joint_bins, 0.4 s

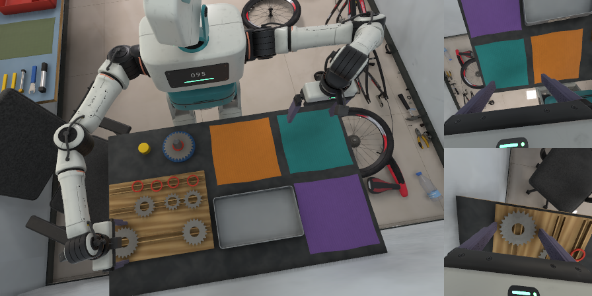R joints 97 31 -99 42 -82 91 -80, 622 -348 24, 0 0 -100, -100 -1 0, 116. L joints 139 70 -102 112 -60 115 -132, 329 339 218, 0 0 -100, 0 -100 0, 128. Torso joints 302. Base. Camera 635 23 939, -32 2 -95, 15 99 -3

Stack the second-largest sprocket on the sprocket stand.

128 128 128 128 128 129 128 179 128 128 128 128 128 128 128 255 128 128 128 128
